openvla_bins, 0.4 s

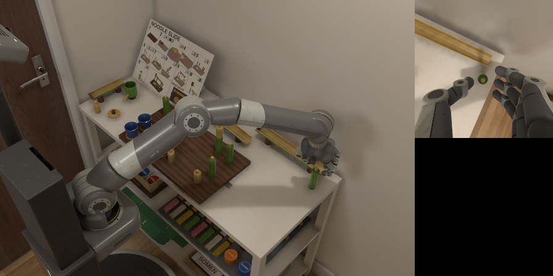R 401 89 1623, 21 46 87, 91 24 -34, 43, tips 0 -34 176, 30 32 178, 0 32 178, -30 32 178. Base. Camera 1371, 0 -70 -71

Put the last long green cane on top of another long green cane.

127 137 137 128 128 128 73 128 128 128 128 128 128 128 128 128 128 128 128 128 128 128
